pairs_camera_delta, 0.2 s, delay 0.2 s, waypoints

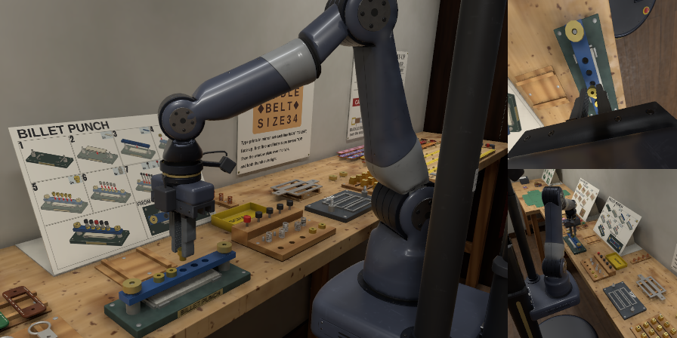R -122 133 729, -3 97 26, 75 19 -64, 17. Base. Camera 413, 3 -97 -26

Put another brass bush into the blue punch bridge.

position x=-1 y=+23 z=+6 rotation rx=+0.0 ry=+0.5 rz=+0.3 grip=-17 | base forward=+0 left=+0 turn_left=+0.0
